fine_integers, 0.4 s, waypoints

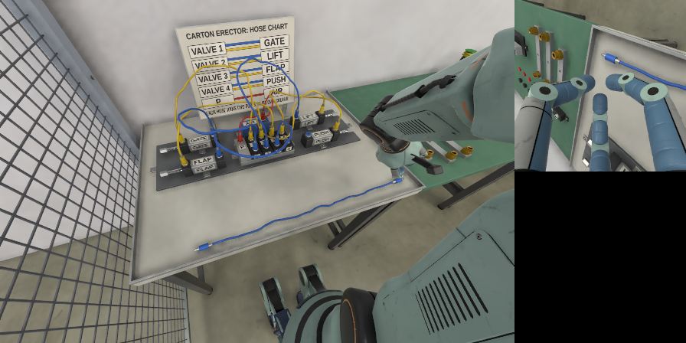R 258 -318 131, -4 -67 -74, 29 70 -65, 15, tips 0 -15 147, 14 8 147, -14 8 147. Base. Head -17 53. Camera 52 188 553, 58 -18 -80, -29 -96 0
25802,-31778,13113,4464,28276,-11082,1544,0,-1541,14666,1381,777,14702,-1383,784,14687,0,0,0,-2973,9231

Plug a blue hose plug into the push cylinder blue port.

26179,-37612,2199,894,28976,-12559,1564,0,-1533,14662,1372,828,14698,-1404,803,14688,15,8,2,-2971,9224
